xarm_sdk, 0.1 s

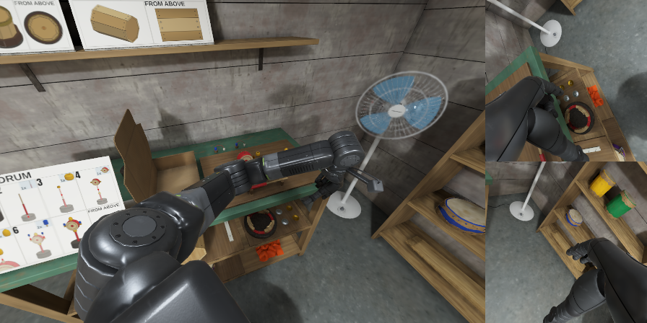R 419 -196 277, 0 0 -100, 100 0 0, 96, tips 15 -12 123, 21 106 124, 4 106 125, -13 107 122, -28 104 102. L 492 179 134, -39 25 -88, -89 12 43, 72, tips 15 12 123, 16 -105 124, 6 -44 74, -10 -40 66, -21 -39 60. Base. Head 48 38. Camera 61 63 603, 51 59 -63, 74 -67 -2
right.set_servo_cartesian([419.5, -196.4, 277.1, -179.8, 0.0, 90.0])
right.set_gripper_position(850)
right.move_thumb(14.9, -12.0, 123.1)
right.move_index(21.1, 105.6, 124.2)
right.move_middle(3.9, 106.3, 125.3)
right.move_ring(-12.5, 106.7, 121.6)
right.move_little(-28.1, 104.4, 102.2)
left.set_servo_cartesian([492.5, 179.4, 133.9, 153.9, 10.0, -102.8])
left.set_gripper_position(637)
left.move_thumb(15.1, 12.3, 123.0)
left.move_index(15.6, -105.5, 123.8)
left.move_middle(6.1, -43.8, 74.4)
left.move_ring(-10.2, -40.2, 66.2)
left.move_little(-21.3, -38.7, 59.5)
base.move(0.0, 0.0, 0.0)
head.move(48.0, 38.0)

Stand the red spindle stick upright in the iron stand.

right.set_servo_cartesian([419.5, -196.4, 277.0, -179.9, 0.0, 90.0])
left.set_servo_cartesian([486.7, 187.0, 111.6, 146.0, 15.7, -103.5])
left.move_thumb(15.0, 12.0, 123.1)
left.move_index(15.5, -105.6, 124.0)
left.move_middle(6.4, -43.5, 74.8)
left.move_ring(-10.2, -40.4, 66.3)
left.move_little(-20.7, -38.6, 60.2)
base.move(0.1, 0.0, 0.0)
head.move(47.9, 38.0)
